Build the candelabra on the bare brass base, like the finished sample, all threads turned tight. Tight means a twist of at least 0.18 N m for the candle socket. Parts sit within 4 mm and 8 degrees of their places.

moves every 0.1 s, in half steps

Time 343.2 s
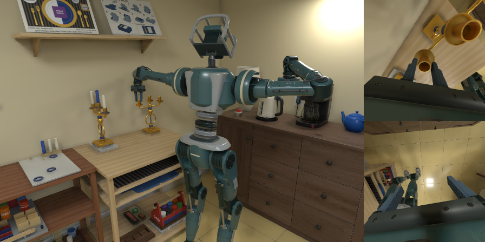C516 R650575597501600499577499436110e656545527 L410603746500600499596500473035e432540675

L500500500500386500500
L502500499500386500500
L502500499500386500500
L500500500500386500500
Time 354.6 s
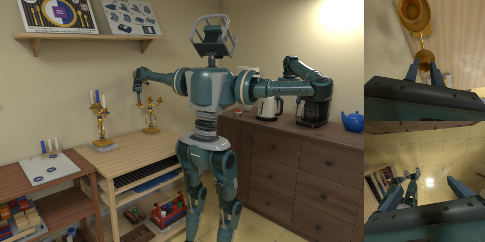C516 R650575597501600499577499436110e656545527 L410604746500600500515500401029e432542675

L497500499500614500500
L498500501500612500500e500508500
L498500501500614500500
L498500501500614500500
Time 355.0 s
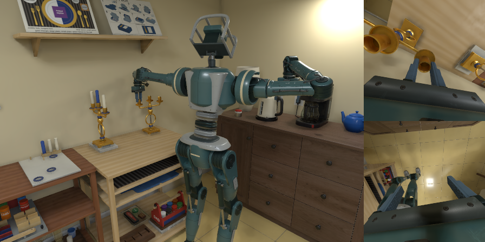C516 R650575597501600499577499436110e656545527 L410604746500600500437500423029e432543675

L498500501500606500500
L498500501500568500500
hold
L498500501500504500500
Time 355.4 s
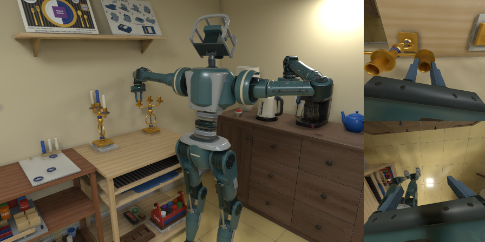C516 R650575597501600499577499436110e656545527 L410604746500600500411500454029e432543675

hold
L498500501500492500510
L497500499500452500507
L500500500500410500500e499504498
